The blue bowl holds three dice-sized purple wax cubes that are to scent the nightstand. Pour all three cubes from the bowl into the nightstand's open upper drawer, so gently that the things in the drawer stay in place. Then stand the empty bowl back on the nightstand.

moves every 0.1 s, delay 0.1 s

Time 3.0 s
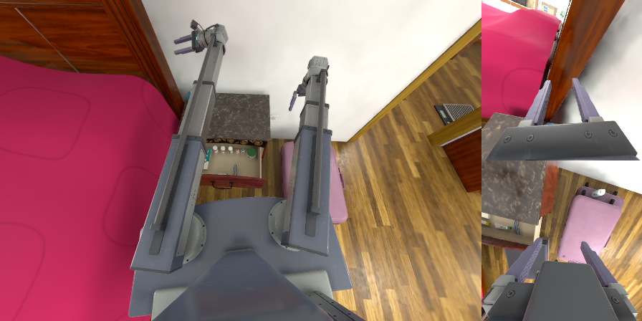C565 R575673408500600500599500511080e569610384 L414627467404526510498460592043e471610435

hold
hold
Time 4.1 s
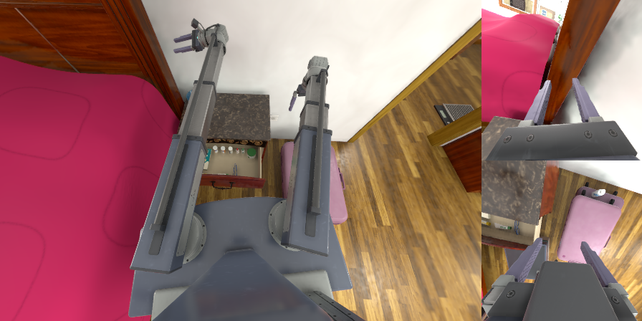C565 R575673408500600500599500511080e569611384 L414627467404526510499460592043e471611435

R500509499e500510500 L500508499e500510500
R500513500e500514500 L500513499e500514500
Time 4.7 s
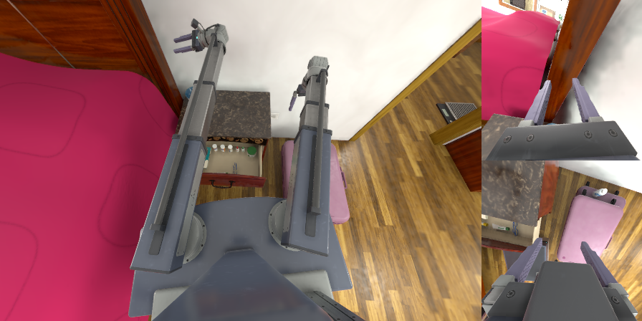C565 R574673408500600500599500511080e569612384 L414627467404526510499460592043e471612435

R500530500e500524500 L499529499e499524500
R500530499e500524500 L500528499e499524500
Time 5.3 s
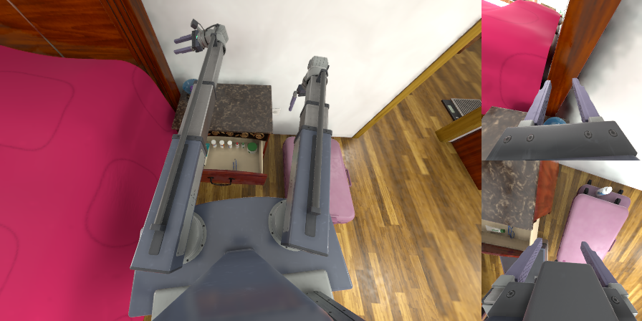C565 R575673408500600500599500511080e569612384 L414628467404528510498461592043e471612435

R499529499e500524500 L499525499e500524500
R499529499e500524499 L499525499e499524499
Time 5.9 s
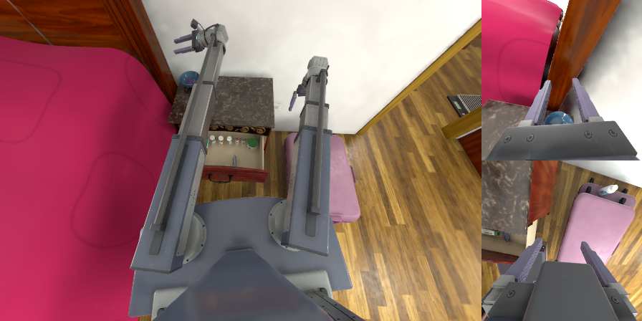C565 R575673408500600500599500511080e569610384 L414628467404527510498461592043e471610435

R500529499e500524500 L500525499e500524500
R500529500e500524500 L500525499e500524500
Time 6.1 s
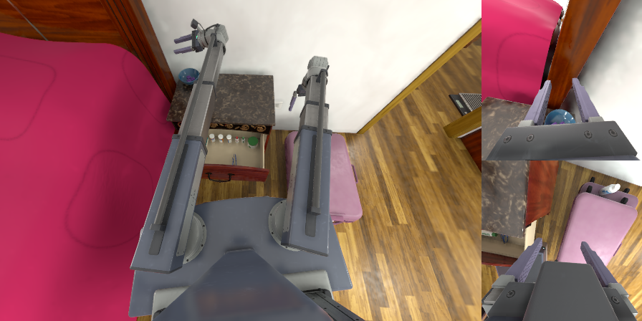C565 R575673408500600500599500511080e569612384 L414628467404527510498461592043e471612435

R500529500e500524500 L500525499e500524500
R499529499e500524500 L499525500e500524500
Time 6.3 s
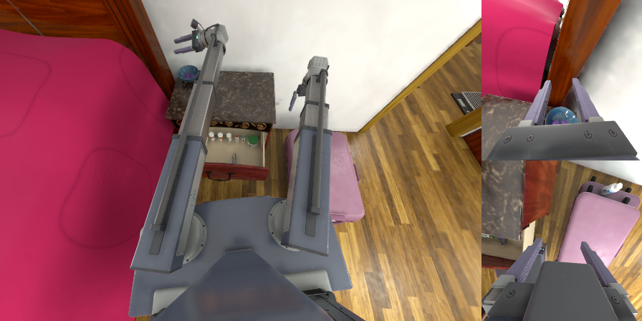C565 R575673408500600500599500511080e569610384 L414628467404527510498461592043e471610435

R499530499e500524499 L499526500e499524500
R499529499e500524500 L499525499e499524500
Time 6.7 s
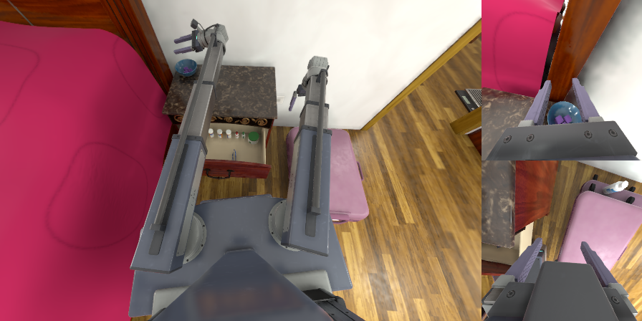C565 R574673408500600500599500511080e569612384 L414628467404528510498461592043e471612435

R500528500e500524500 L500524499e500524500
R500529499e500524500 L500525499e500524500
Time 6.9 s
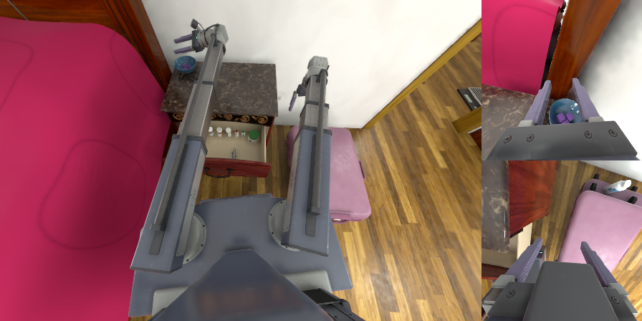C565 R575673408500600500599500511080e569612384 L414628467404527510498461592043e471612435

R500529499e500524499 L500525500e500524500
R500529499e500524500 L500525500e500524500
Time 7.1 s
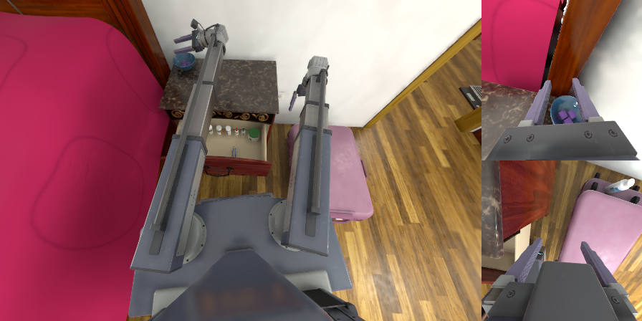C565 R575673408500600500599500511080e569612384 L414628467404527510498461592043e471612435

R500529500e500524500 L499525499e500524500
R500527500e500524500 L499523499e500524499
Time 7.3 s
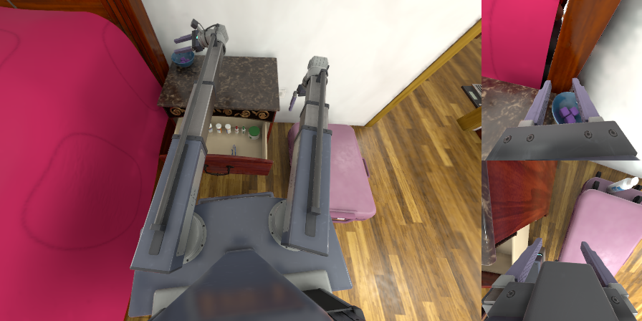C565 R575673408500600500599500511080e569612384 L414628467404527510498461592043e471612435

R499525500e500524500 L499521499e500524500
R499520499e500521499 L500517500e501521500
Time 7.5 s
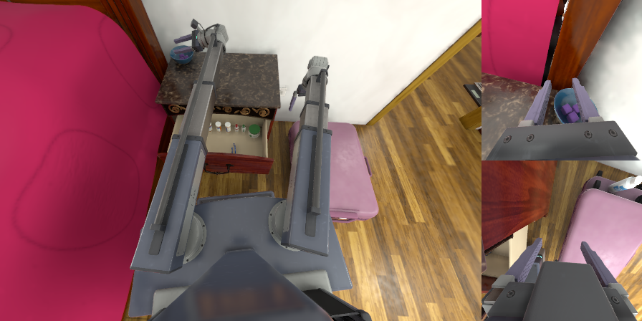C565 R575673408500600500599500511080e569610384 L414627467404527510499460592043e471610435

R499513499e500515499 L500512499e501515500
R500507499e500508500 L500506499e501508500
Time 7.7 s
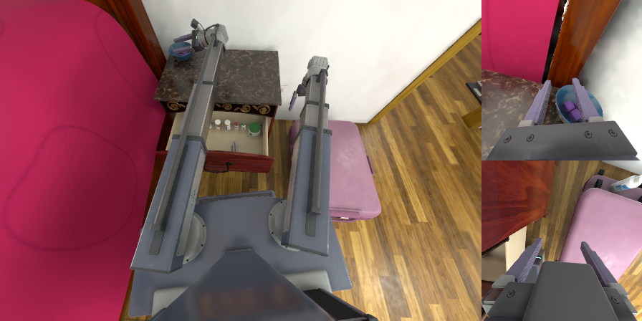C565 R574673408500600500599500511080e569611384 L414627467404526510499460592043e471611435

L500502499
hold
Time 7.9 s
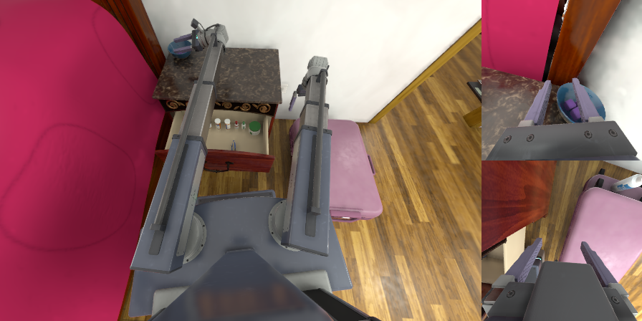C565 R574673408500600500599500511080e569611384 L414627467404526510499460592043e471611435

hold
hold
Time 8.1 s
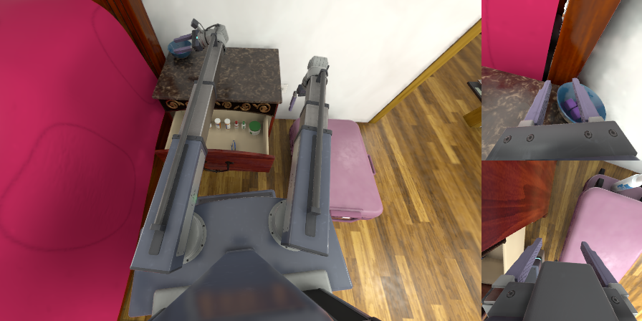C565 R575673408500600500599500511080e569610384 L414627467404526510499460592043e471610435

L497506501499500497500
L494513503498500494500
L493518504497500491500
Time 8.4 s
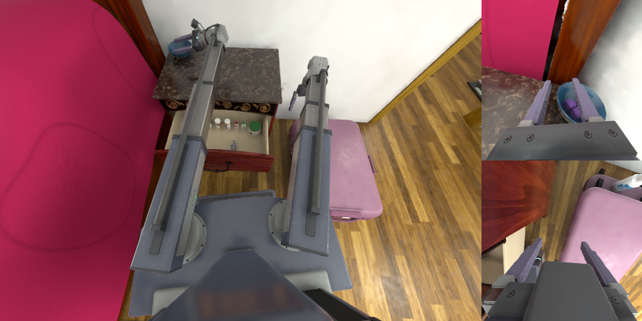C565 R575673408500600500599500511080e569610384 L413629467405529510498461592043e470610436

L494519503496500491500
L496518501496500491500
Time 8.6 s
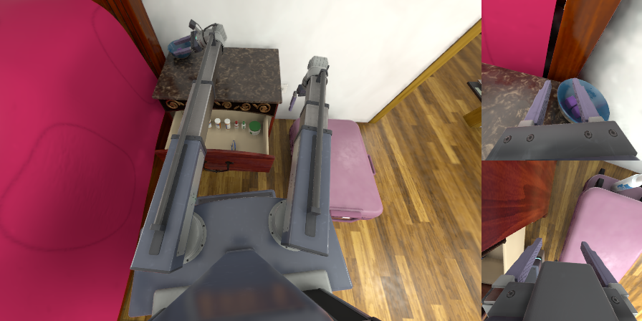C565 R575673408500600500599500511080e569610384 L412633468407535509495463593043e468610438

L498516500497500492500
L500513500498500493500
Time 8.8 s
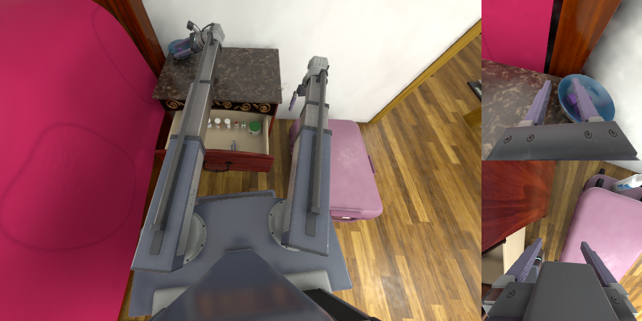C565 R575673408500600500599500511080e569610384 L411636468409541508493466594043e466610438

L500509500499500495500
L499505500499500497500
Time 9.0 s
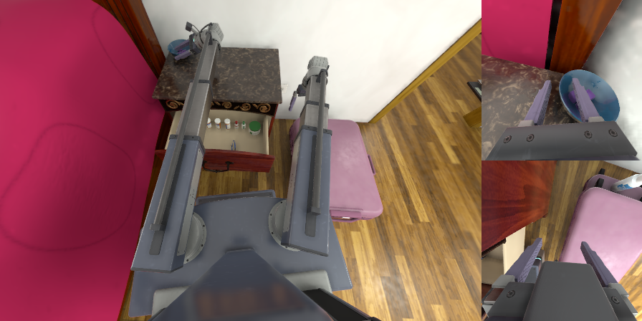C565 R575673408500600500599500511080e569610384 L411639468411545507492468594043e465610439

hold
hold
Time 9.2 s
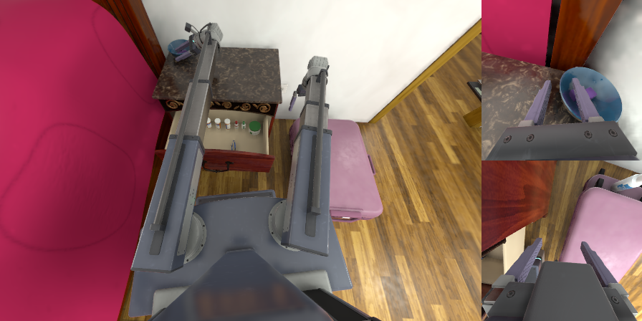C565 R575673408500600500599500511080e569610384 L411640468412546507491469595043e465610439

L500499499500500500460
L500499499500500500460
L500499499500500500460
hold
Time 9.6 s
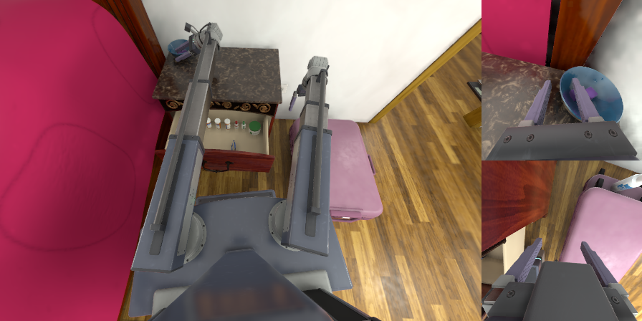C565 R575673408500600500599500511080e569610384 L411640468412547507491469595043e465610439

hold
L500498499501500500464
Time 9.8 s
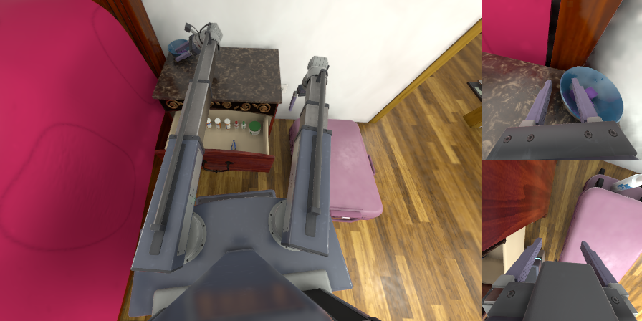C565 R575673408500600500599500511080e569610384 L411640468412547507491469595027e465610439

hold
hold
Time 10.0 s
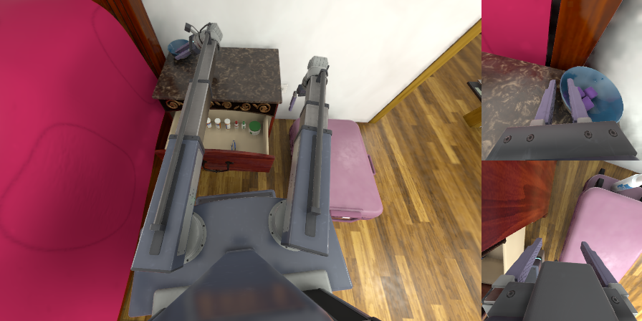C565 R575673408500600500599500511080e569610384 L411640468412546507491468594009e465610438

hold
L499499500
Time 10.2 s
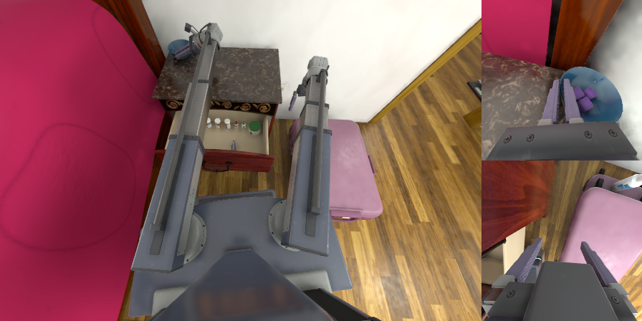C565 R575673408500600500599500511080e569610384 L411640468412546507491468594008e465610438

hold
L499499500500500500500
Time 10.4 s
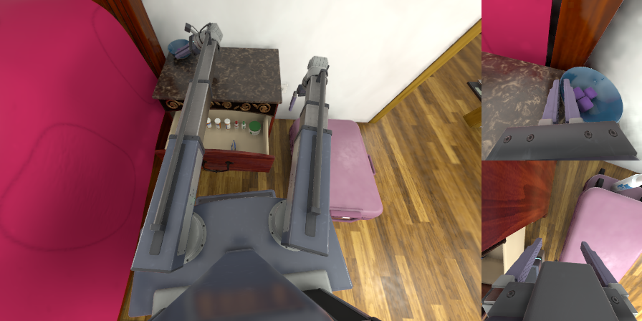C565 R575673408500600500599500511080e569610384 L411640468412546507491469595007e465610439

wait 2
L500493500501500503500
L500486499503500507500
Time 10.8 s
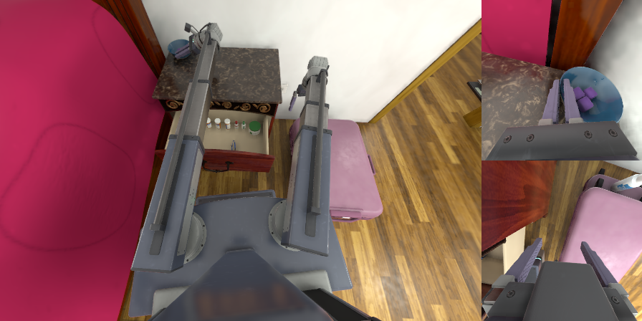C565 R575673408500600500599500511080e569610384 L411639468411546507491468595007e465610439

L501479490504500510500
L502477477504500510500
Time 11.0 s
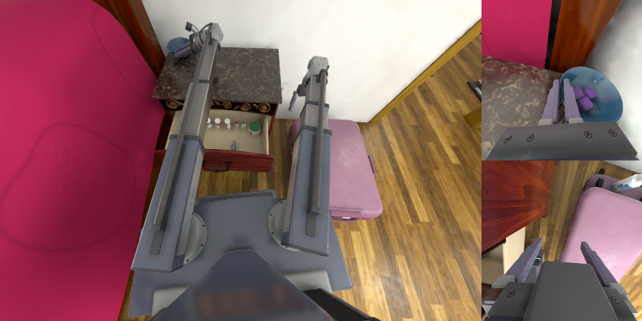C565 R575673408500600500599500511080e569610384 L411636467409540508493466594007e466610437

L504482460503500508500
L506489448502499504500
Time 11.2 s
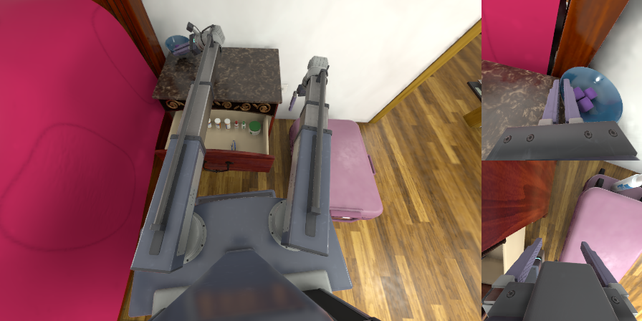C565 R575673408500600500599500511080e569610384 L412632458406534509496464593007e468610429

L507495442
L507497441
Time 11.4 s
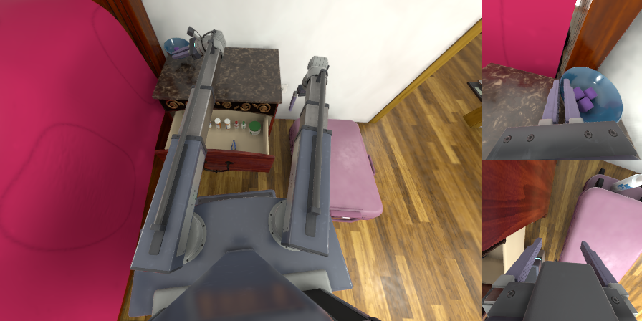C565 R575673408500600500599500511080e569610384 L414631446406533508495463593007e470610419

L507498440
L508499441501499500500
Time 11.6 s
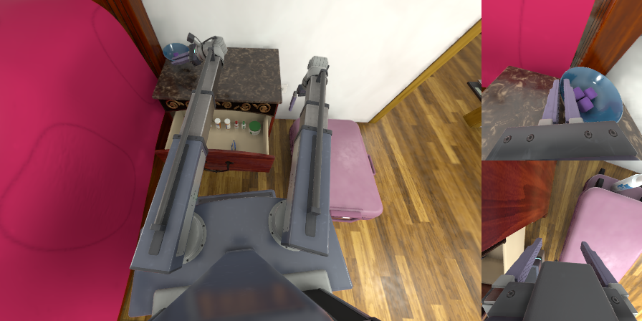C565 R575673408500600500599500511080e569610384 L415631437406533509496463593007e471610407

L508499440
L507499441500499500500
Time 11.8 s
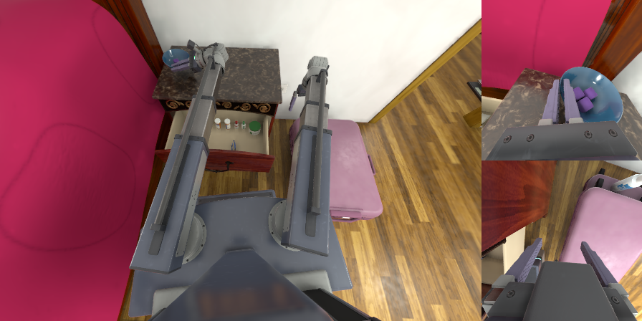C565 R575673408500600500599500511080e569610384 L417631425406533508495463593007e472610395

L507499440500499500500
L508499441
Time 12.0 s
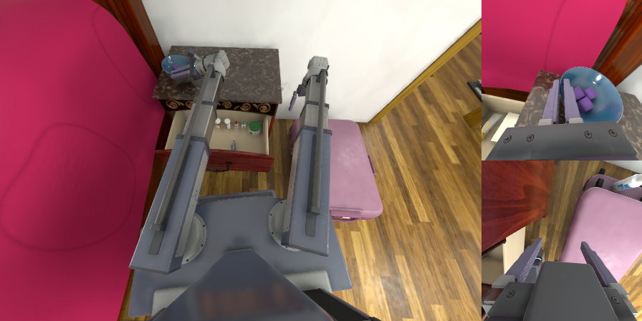C565 R575673408500600500599500511080e569610384 L419631410406533507494463593007e474610383

L508500442501498500500
L507500442
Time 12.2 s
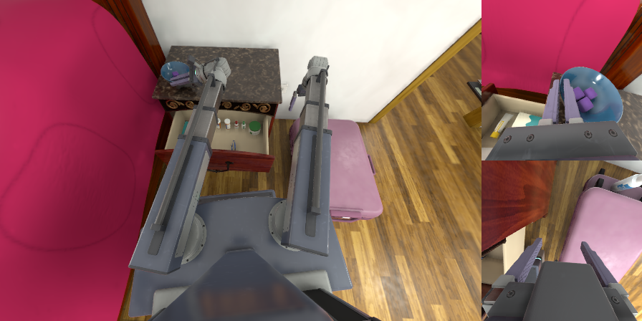C565 R575673408500600500599500511080e569610384 L420632401406533507494463593007e475610372

L509501442500498499500
L511503442499499498500
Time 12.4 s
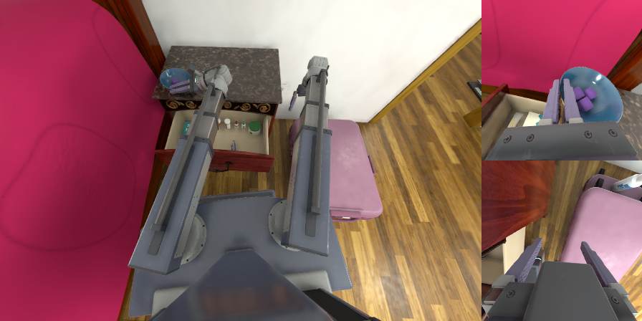C565 R575673408500600500599500511080e569610384 L423632387406534506492464593007e476610362

L516507443499498496500
L521512445499497494500
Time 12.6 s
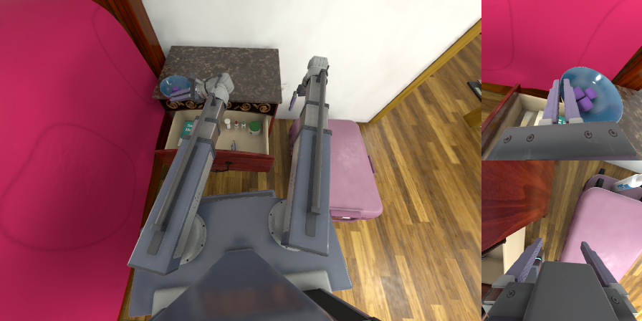C565 R575673408500600500599500511080e569610384 L425633378407536505491464593007e478610351

L529518451498495491500
L535524459497494487500
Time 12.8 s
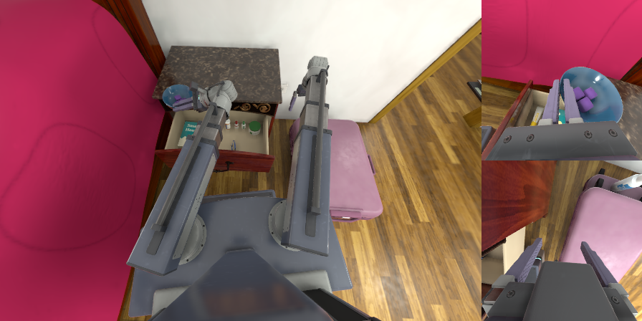C565 R575673408500600500599500511080e569610384 L431637368409542502487466593007e481610343

L541529471496494484500
L544532481496493482500
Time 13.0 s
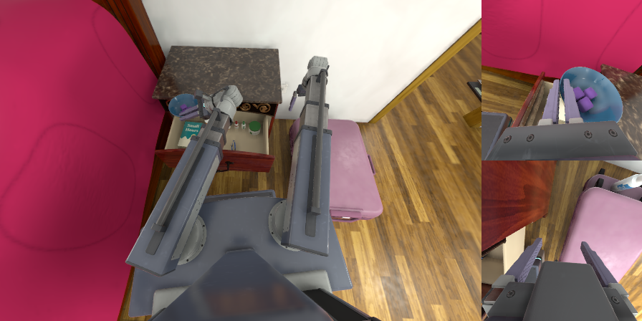C565 R575673408500600500599500511080e569610384 L441644361415553496478472593007e484610340

L546533491496493481500
L545531497497493481500
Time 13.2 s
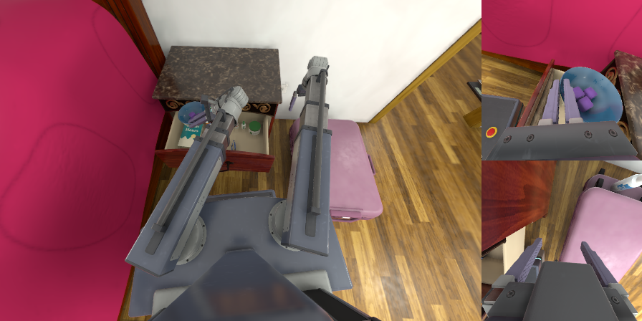C565 R575673408500600500599500511080e569610384 L448649359421561492472477593007e488610341

L545530500497493480500
L545528500498493480500
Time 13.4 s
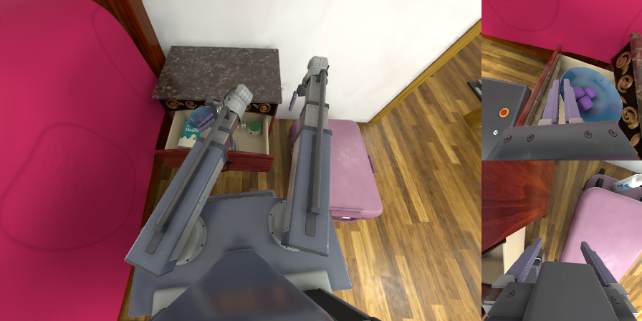C565 R574673408500600500599500511080e569610384 L459656359433573485463485592007e491610344

L545526500498493480500
L544522500498493481500
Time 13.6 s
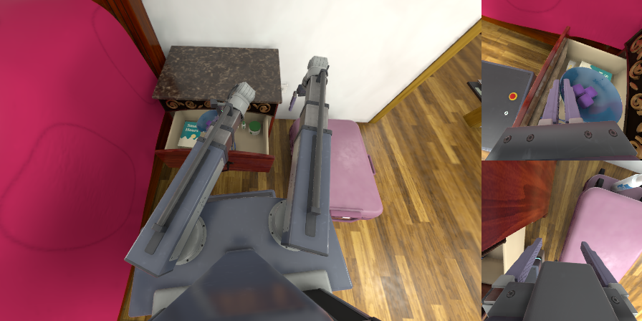C565 R574673408500600500599500511080e569610384 L466660359441579482459490591007e493610347

L536517501499494484500
L526512500500495488500
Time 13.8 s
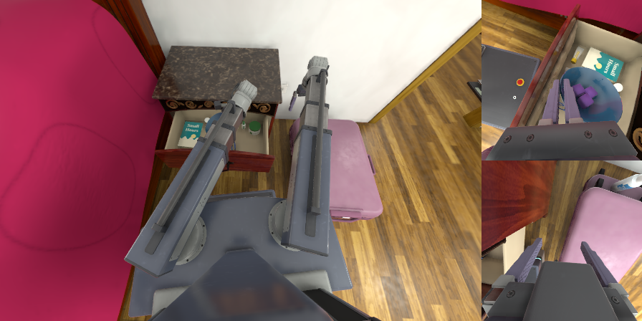C565 R574673408500600500599500511080e569610384 L474664359451585479454496589007e494610349

L514506500
hold
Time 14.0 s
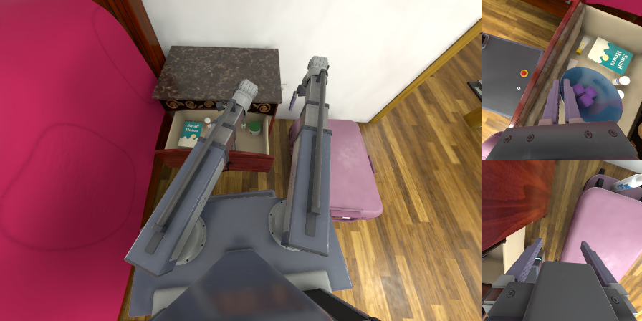C565 R575673408500600500599500511080e569610384 L477665359457587478452499588007e494610350

hold
hold
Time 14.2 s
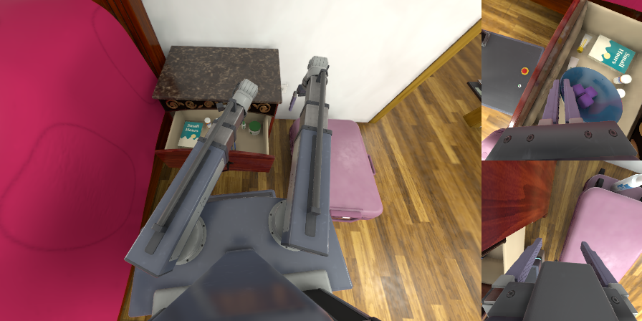C565 R575673408500600500599500511080e569610384 L477665359457587478452498588007e495610350

hold
R500500500
R500503500e500505500 L500504500501500500500e500505500
R500510500e500512500 L500511500e500512500
R500519500e500519500 L500519500e499519499
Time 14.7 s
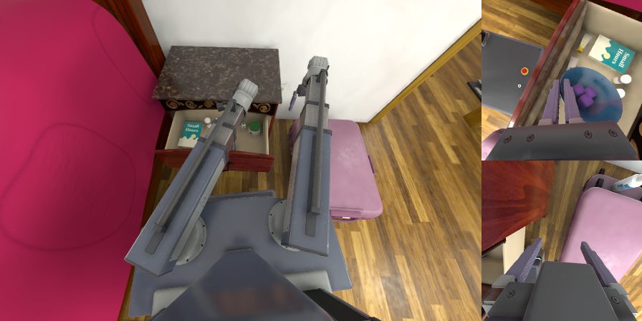C565 R575673408500600500599500511080e569611384 L477665359457588478452498588007e494611350

R499525500e500523500 L500525500e498523499
R499530500e500525500 L500530500e496525498
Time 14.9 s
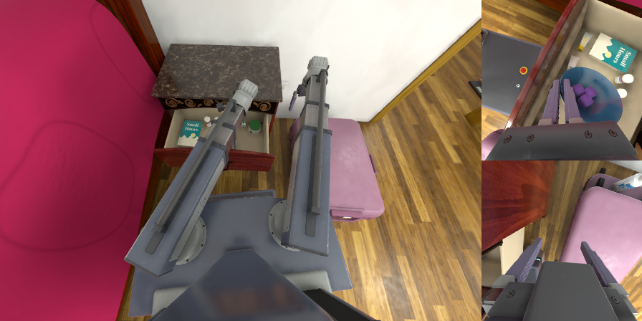C565 R575673408500600500599500511080e569612384 L477665359457588478452498588007e494612350

R499530500e500524500 L499530500e496524498
R500530500e500524500 L499528499e498524499
